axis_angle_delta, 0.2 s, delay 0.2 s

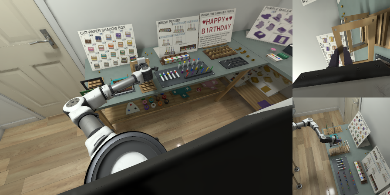R 857 -191 155, 94 -9 -34, -34 -1 -94, 15. Base. Camera 238 -24 638, 54 -19 -82, -33 -94 0

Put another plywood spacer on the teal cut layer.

position: -2.0 5.0 1.8; rotation: 0.00 0.99 -0.12 33.5; gripper: 0.0
base: 0.0 0.0 0.0
